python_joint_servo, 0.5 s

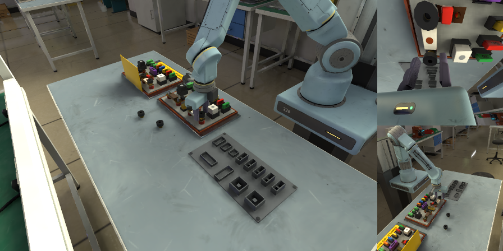R joints 50 41 39 114 -53 46 -103, 488 -173 66, -1 -1 -100, -96 -28 1, 41. Torso joints 491. Base. Camera 871 320 533, -41 -64 -65, -81 58 -6
arm.servo_j([0.873, 0.710, 0.676, 1.995, -0.921, 0.805, -1.802])
arm.gripper.move(0.041)
torso.move(0.491)
base.move(0.000, 0.000, 0.000)

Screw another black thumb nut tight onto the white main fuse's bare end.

arm.servo_j([0.890, 0.733, 0.711, 1.971, -0.959, 0.836, -1.992])
arm.gripper.move(0.001)
